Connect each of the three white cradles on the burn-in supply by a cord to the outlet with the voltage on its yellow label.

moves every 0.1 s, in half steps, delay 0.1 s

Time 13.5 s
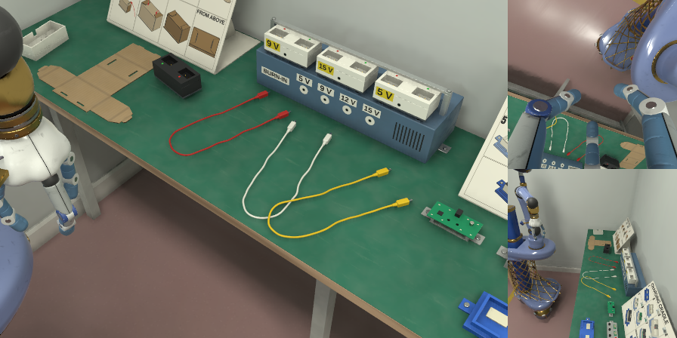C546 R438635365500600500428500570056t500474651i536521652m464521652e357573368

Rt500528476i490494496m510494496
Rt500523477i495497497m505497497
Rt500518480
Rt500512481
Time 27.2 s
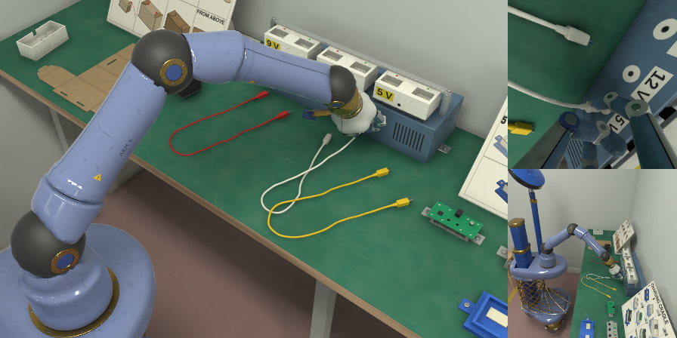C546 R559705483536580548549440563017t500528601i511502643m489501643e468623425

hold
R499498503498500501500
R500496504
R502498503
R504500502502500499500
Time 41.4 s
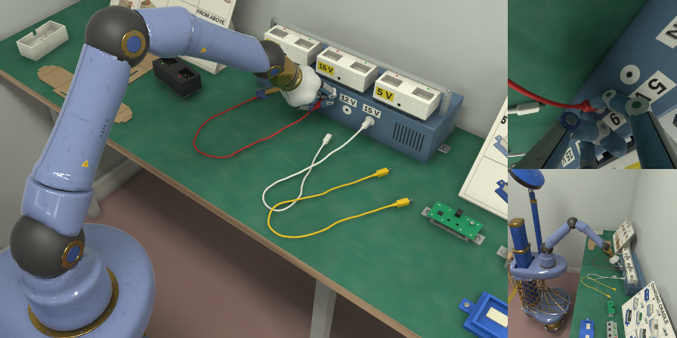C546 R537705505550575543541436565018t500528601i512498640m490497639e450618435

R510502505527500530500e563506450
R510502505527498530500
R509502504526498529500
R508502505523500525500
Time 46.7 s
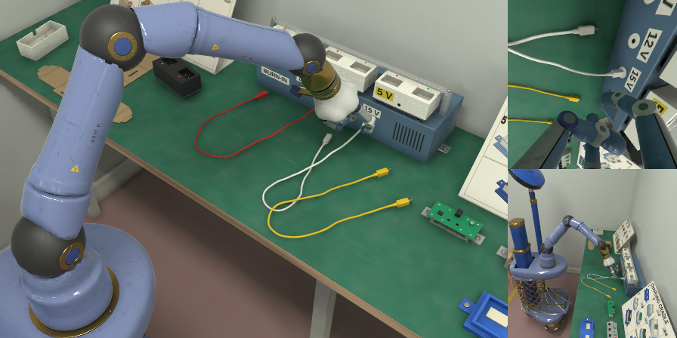C546 R553693468547586522578448536031t500528602i518510647m482511647e453613426

R546532464500508500500
R530524476499504498500
R517516486
R507506493
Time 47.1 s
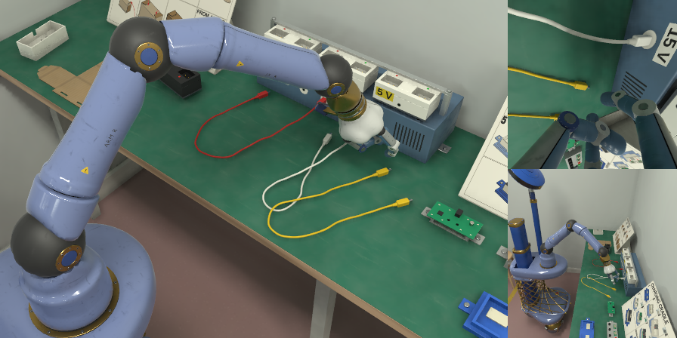C546 R563700460547586518580449531031t500528602i518510647m482511647e461619427

hold
hold
hold
R498508501
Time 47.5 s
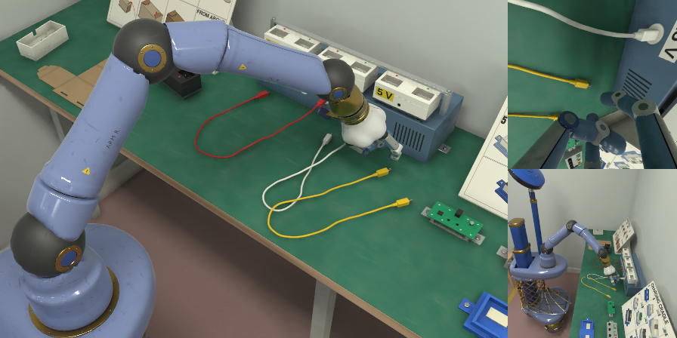C546 R565701459548586518580448531031t500528602i518510647m482511647e462619427

R497518499
R496532498
R498540497500498500500
R499544498
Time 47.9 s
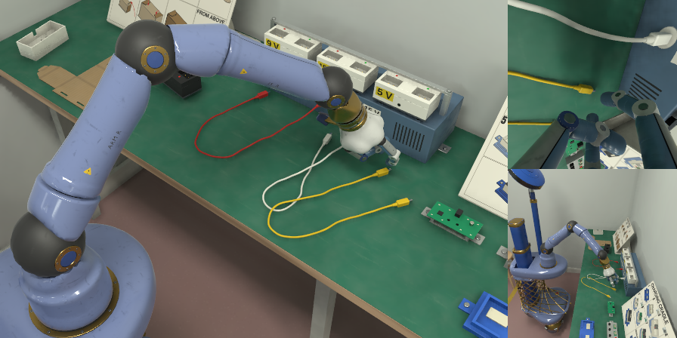C546 R564706459548586518580448531031t500528602i518510647m482511647e462620427

R499540498
R497528499
R497516499
hold
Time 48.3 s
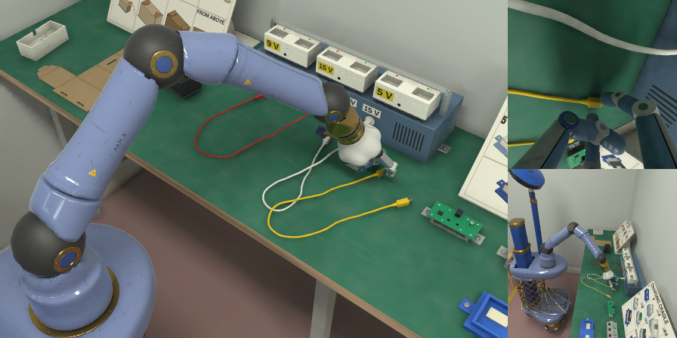C546 R564713459548586518580448531031t500528602i518510647m482511647e465622428

hold
hold
R502504499501498502500
R503506498501496502500
R502506496
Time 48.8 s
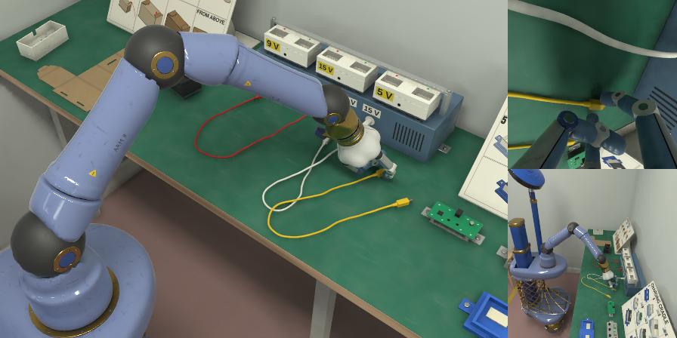C546 R564714459548586519580448531031t500528602i518510647m482511647e465622427

R500504500
hold
R500500500
hold
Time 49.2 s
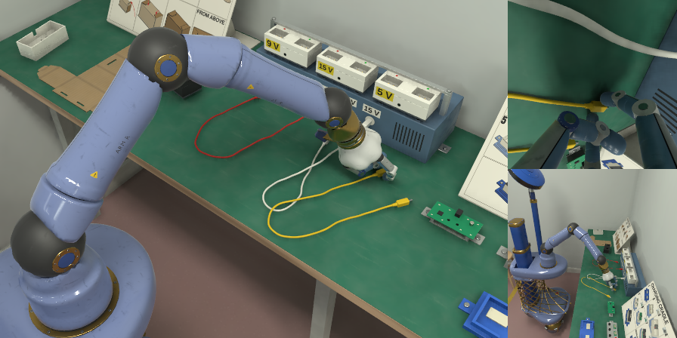C546 R564715458547586520579449533031t500528602i518510647m482511647e466622427

hold
Ri491495500m508495500
Ri483490490m517490490
Ri483490490m517490490
Ri483491489m517491489
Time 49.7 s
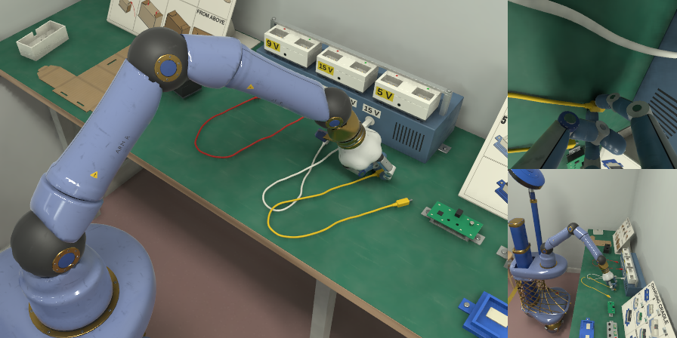C546 R564715458547586520579449533019t500528602i512504644m488505644e466622427

Ri481495488m518495488
Ri480499488m520498488
Rt500500499
Ri480500489
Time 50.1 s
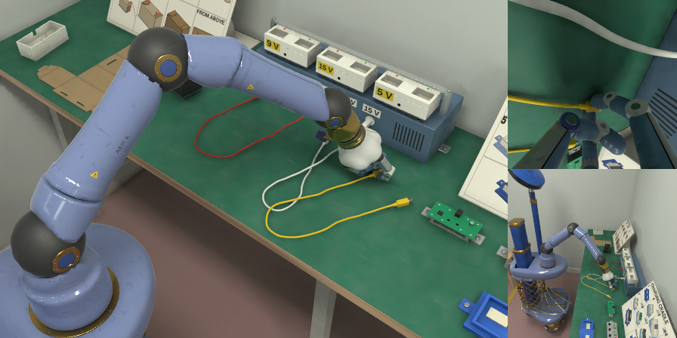C546 R564715458547586520579449532017t500528602i511501642m489501642e466622427

hold
hold
R500492500
R500484500
R498468501
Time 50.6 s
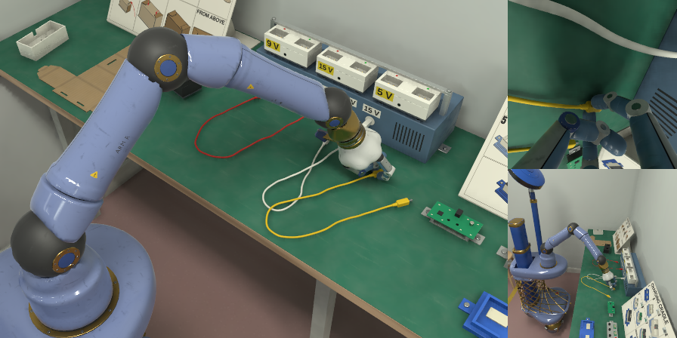C546 R564715458547586520579449532017t500528601i511501642m489502642e466622427

R494456506500498500500
R484446512500496500500
R474444522500492500500
R458444534501488497500
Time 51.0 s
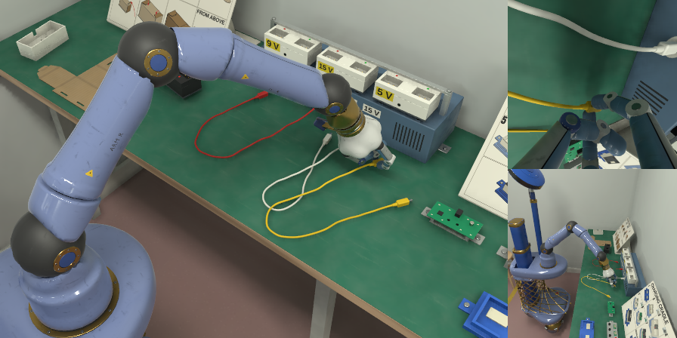C546 R563706460547586521579449534017t500528602i511501642m489502642e463619426

R445448544501486497500
R431458556502482499500
R421470565502478499500
R414476569503474498500
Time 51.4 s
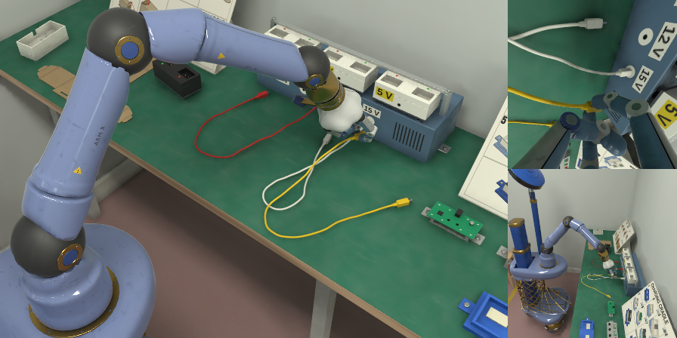C546 R551696469546585526574447541017t500528601i511501642m489502642e453612424

R410480572503474498500
R410484572503476498500
R414488574503476498500
R427498568502478499500
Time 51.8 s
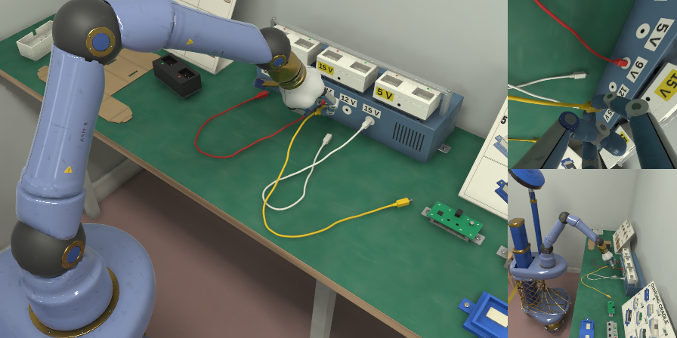C546 R534692482543583535565444552017t500528601i511501642m489502642e443606421

R444510564502480499500e484502515
R461528561502484499500
R478538555502488499500
R497546547
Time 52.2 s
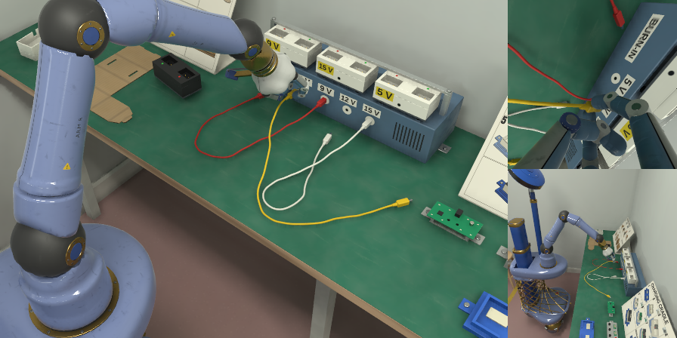C546 R519693498538582543555443561017t500528601i511501642m489502642e439606423

R510546538503496501500
R517540530
R518530521
R515518516
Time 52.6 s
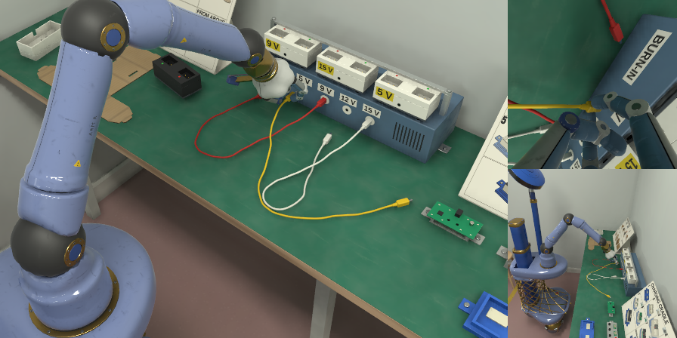C546 R519702506536582545553442562017t500528601i511501642m489502642e445612430

R509508511
hold
hold
hold
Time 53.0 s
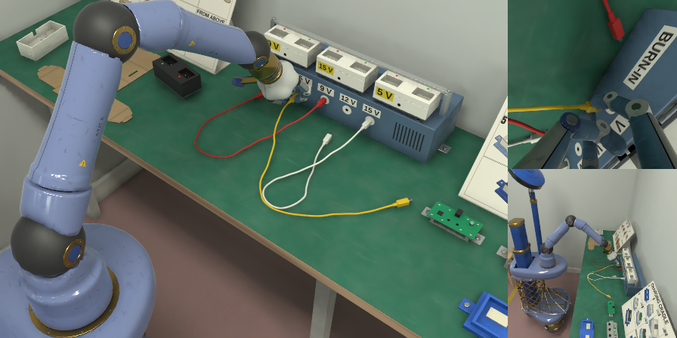C546 R521705509536581545553442562017t500528602i511501642m489502642e447615433

hold
R504500502
R506500506
R508500509502502499500
R508498509
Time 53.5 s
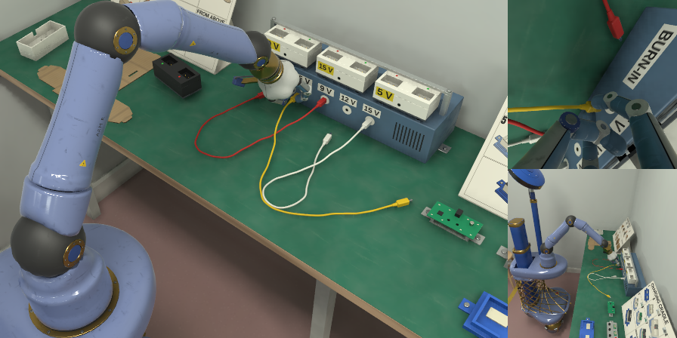C546 R522705509536581545553442562017t500528601i511501642m489502642e447615433

R507500507
R505500504
hold
hold
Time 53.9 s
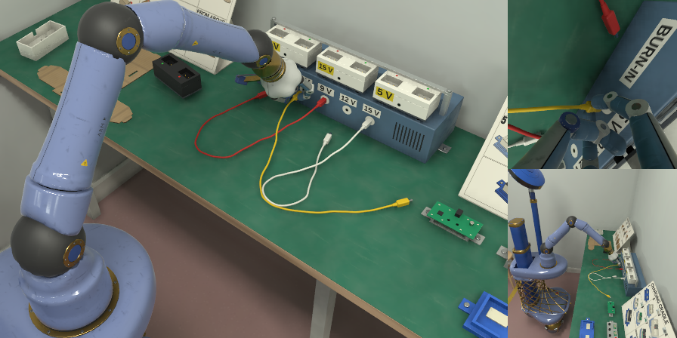C546 R524705511537581546553441561017t500528602i511501642m489502642e448616434

hold
R501500502
R502498503498500501500
R503498505
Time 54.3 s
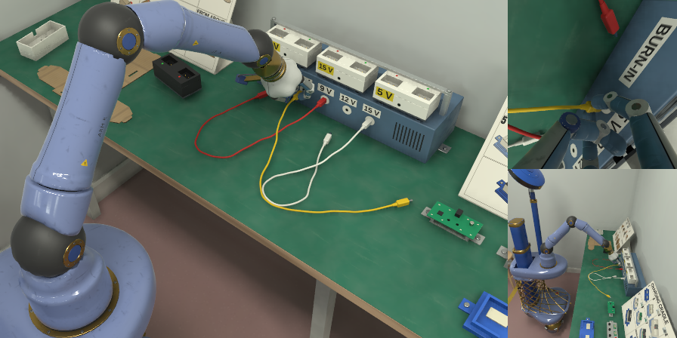C546 R524705511537581546553441561017t500528601i511501642m489502642e448616434

R503500505499500498500
R503500505498498489500
R504502507495498482500
R506502510491498475500
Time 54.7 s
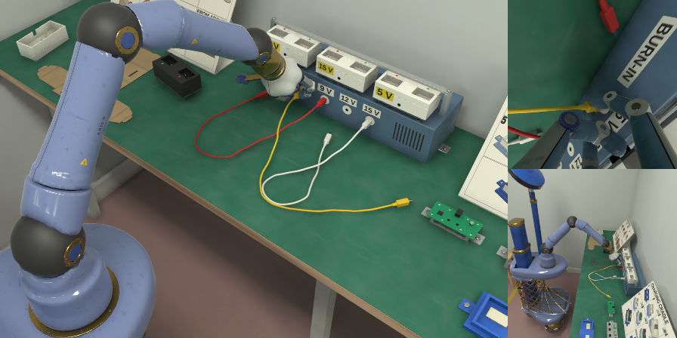C546 R524705512540580545550440562017t500528601i511500642m489501642e447617436

R506502513488498470500
R507502515489498472500
R509502513493498478500
R511502510506498498500
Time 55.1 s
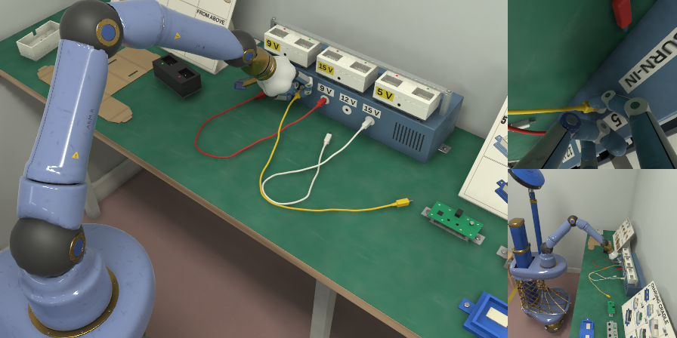C546 R525705514554574540537436568018t500528601i511497640m489498640e439619442

R511504510518500517500
R512502507523500525500
R512504507526500529500
R512504507527500530500
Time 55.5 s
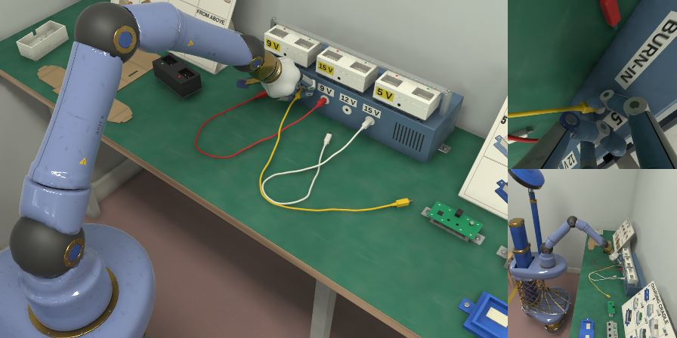C546 R526705514546575548545434560018t500528601i511495639m489497640e446618437

R510504508527500530500
R510504508527498528500
R510504508523498525500
R508502509507498507500
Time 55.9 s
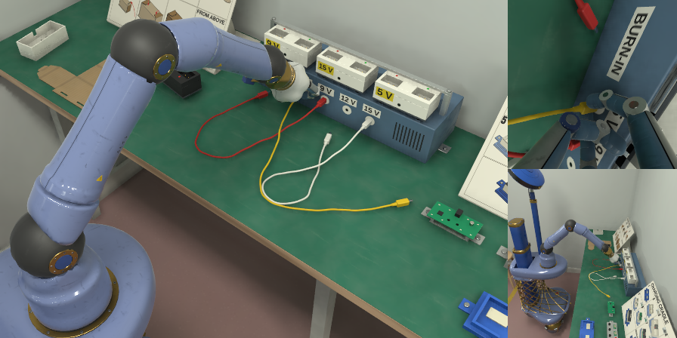C546 R526705514532573560557435549018t500528602i510494639m488498640e462617424

R505502511489498486500
R503502512478500474500
R503502512477500472500
R505500511485500481500
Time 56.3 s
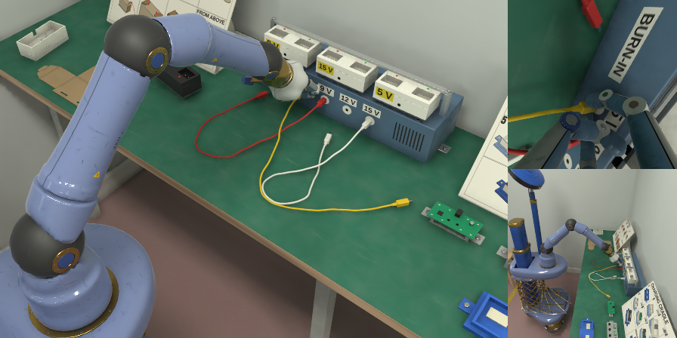C546 R526705515537574556552434554019t500528601i510494639m488497640e459617427

hold
hold
hold
R505502508486500483500
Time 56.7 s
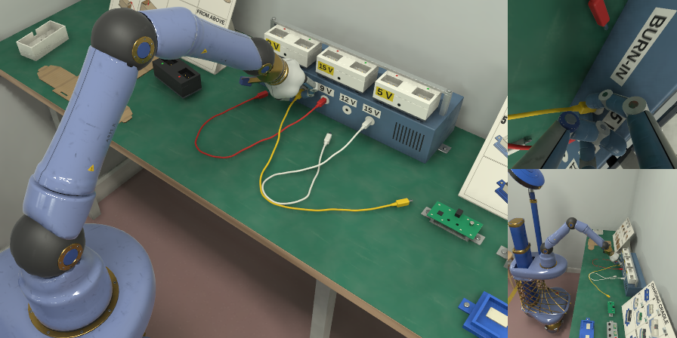C546 R526705515541575553549434557019t500528601i510494639m488497639e453617432

R504502509475500468500
R503500512474500467500
R505498511479500475500
R507500507497502495500
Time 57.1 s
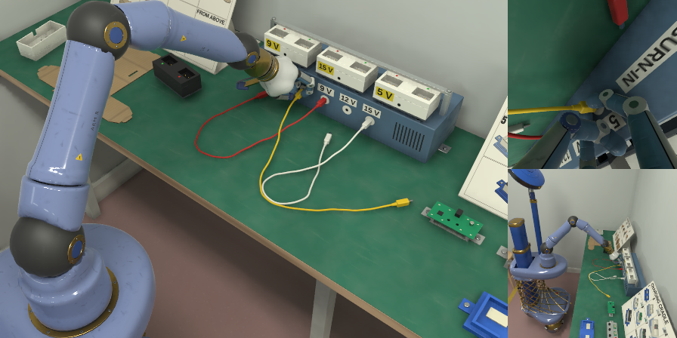C546 R526705515552573543538435565019t500528602i511494639m489496639e442619441

R509502506514502515500
R508504502523500525500
R508504502526500529500
R508502502527500530500
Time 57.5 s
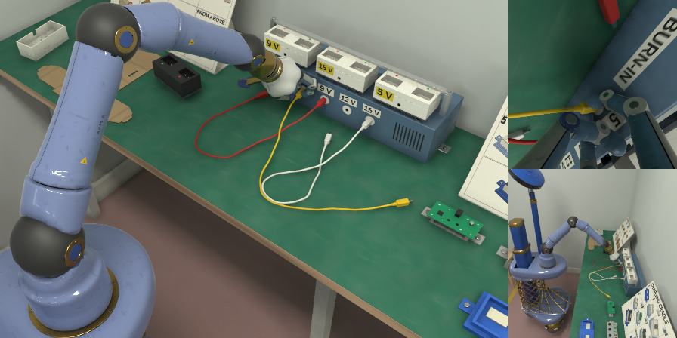C546 R527705515548574547543434562018t500528601i511495639m489498640e446618438

R508502505527498530500
R508502505527498530500
R507502503523498525500
R503502505506498506500
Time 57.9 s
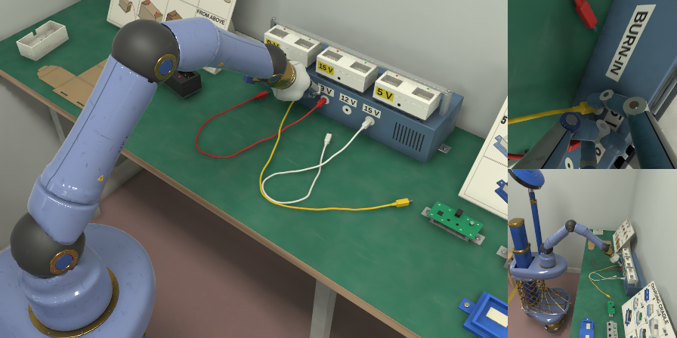C546 R527705515532574560557435550018t500528602i511495640m489498640e462618425

R503502508488500484500
R501502509478500474500
R501500509478500474500
R503500508485500481500
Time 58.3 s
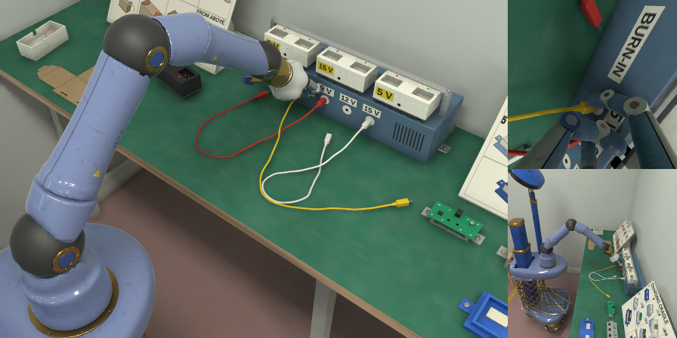C546 R527705515536574557553434553018t500528601i511496640m489498640e459617427

R504500507
hold
hold
R501500502495500503500
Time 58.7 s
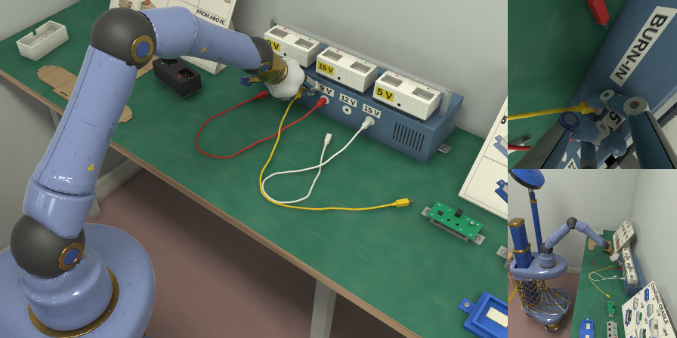C546 R527705515542574552548433557018t500528601i511496640m489498640e453617432

R498500497491500508500
R496500493489500509500
R495498492491500508500
R494498494492500505500
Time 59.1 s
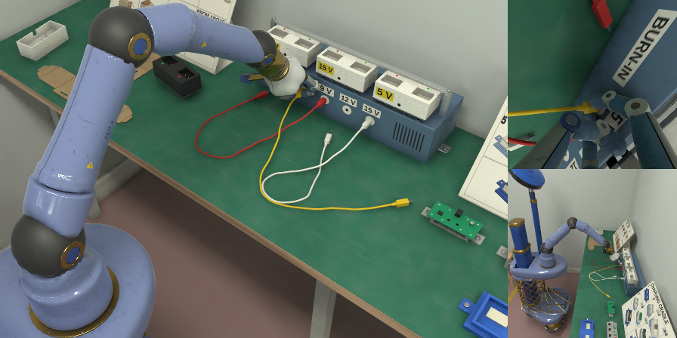C546 R526705514538579547551439561017t500528601i511500642m489502642e452618434

R497498495
R497498495
hold
hold
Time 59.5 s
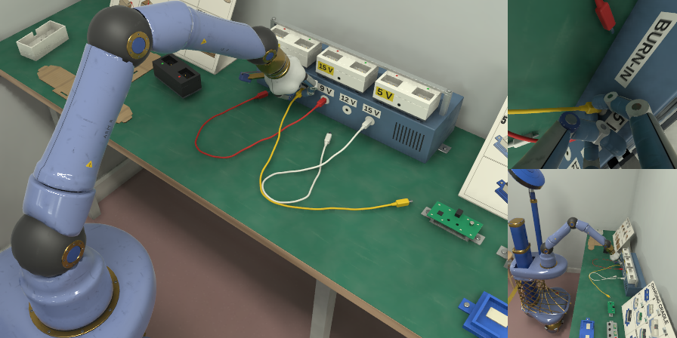C546 R525705514537581545552442562018t500528601i511502642m489505643e451618435

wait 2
Rt500500501i499502497m501501497
Rt500500499i508505499m492505499
hold
Ri508504498m491504498
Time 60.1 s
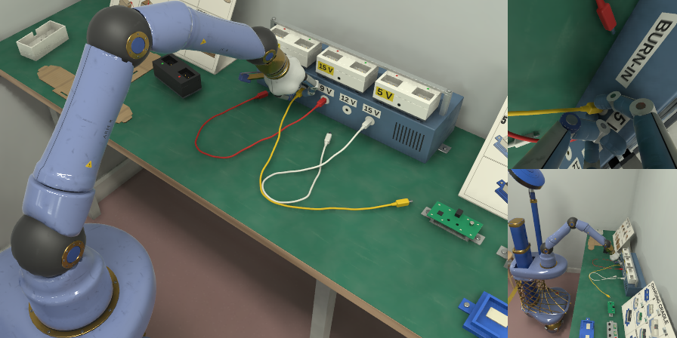C546 R525705513537581545552442562023t500528601i514505641m486507641e451618434

Ri508505501m493504501
Ri503504504m498502504
Rt500500501i498502503m503500503
Rt500500502i496500503m504499503
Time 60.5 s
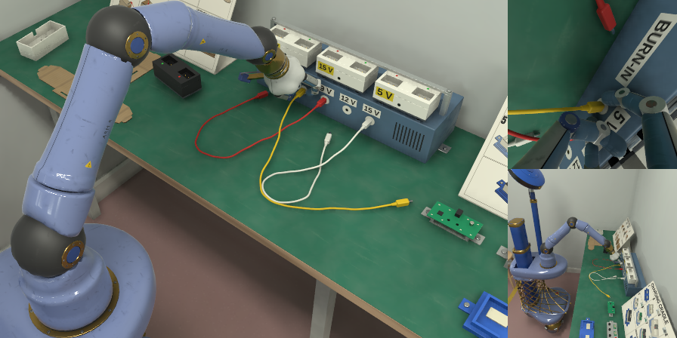C546 R525705513537581545552442562035t500528601i522510643m478511644e451618434

Ri497500502m503499502
Ri499500502
hold
hold
R498494497
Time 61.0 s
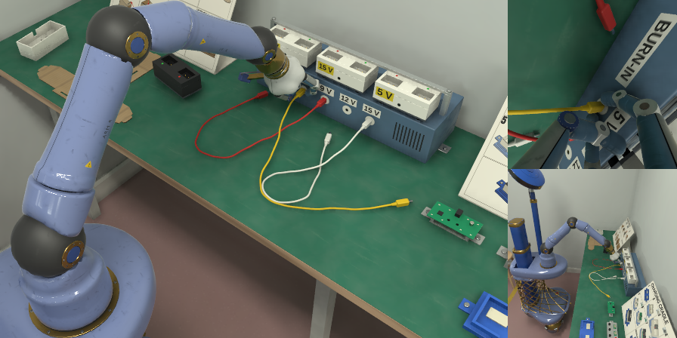C546 R525705513537581545552442562031t500528602i519510646m482510646e451618434

R493488493
R486478485
R480468477
R474460474498502501500
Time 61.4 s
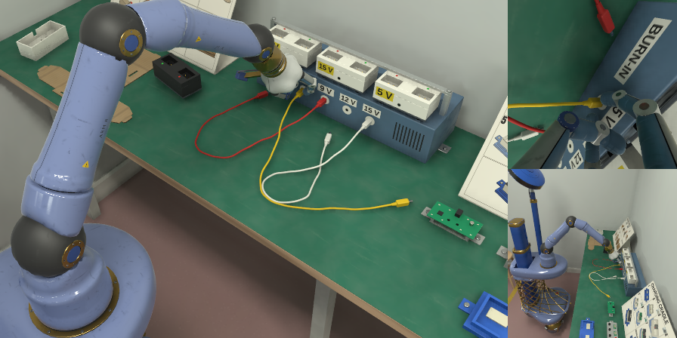C546 R523702511537581545552442562031t500528603i519510646m482510646e449615432

R466458477498506501500
R457464489497510502500
R452472502495516503500
R452488526495522503500
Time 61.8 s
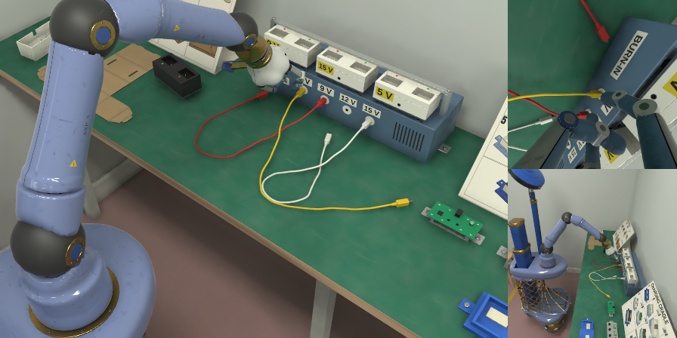C546 R515694507538582542556443560031t500528602i519510646m482510646e441609428

R454504544495524503500
R460520559495524503500e453540568
R466530565495522503500e463552571
R472530561497518502500e475550561
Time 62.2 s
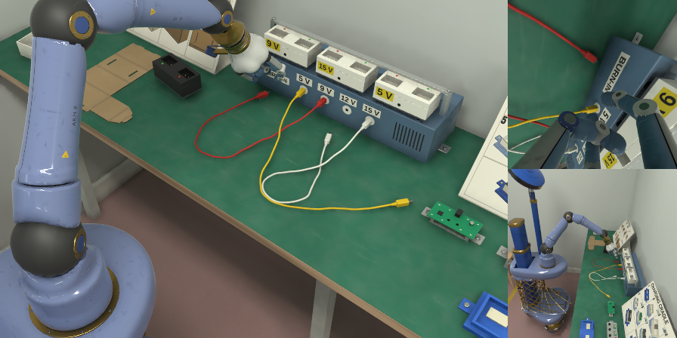C546 R506696516542585533567447552031t500528603i519510646m482510646e430613437

R480526546498512501500e486540545
R486518530e492526529
R493514519
R498506508
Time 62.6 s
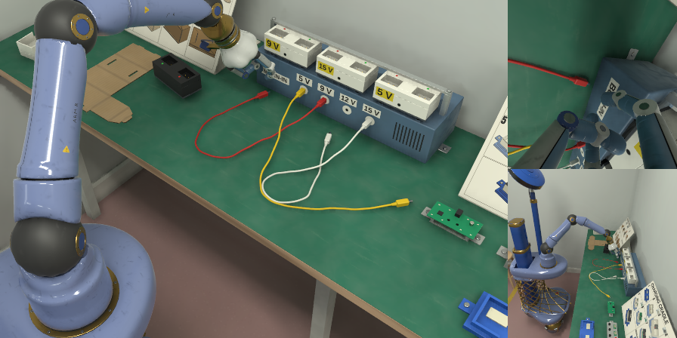C546 R502701525543586528571448547031t500528602i519510646m482510646e426622447

R499502503501500502500
hold
R500498500500500500500
R500500500
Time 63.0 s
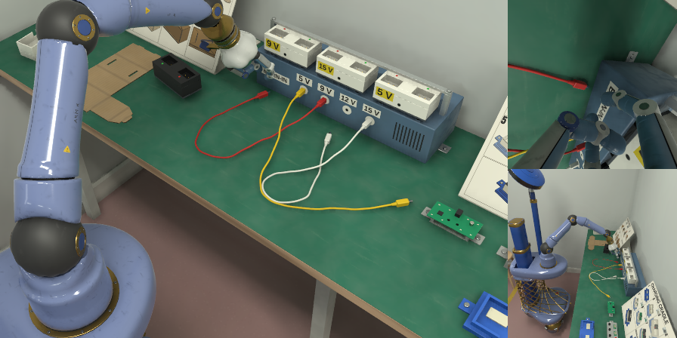C546 R502702526543586528572449547031t500528602i519510646m482510646e427623448

R499506498500502500500
R498516497500504500500
R495530496500504500500
R495540496500506500500
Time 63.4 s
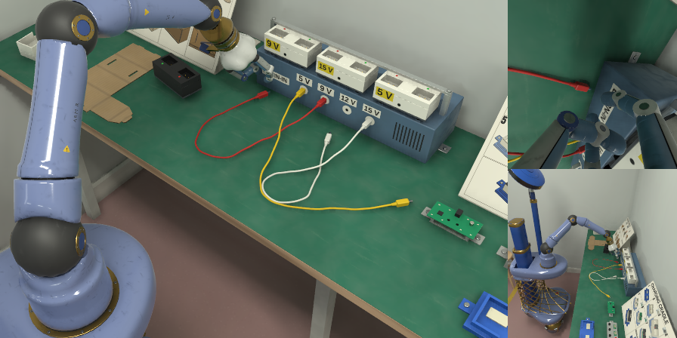C546 R501704525543586527572449546031t500528603i519510646m482510646e426623449

R495544496500506500500
R495540496
R498528497500502500500
R499516498
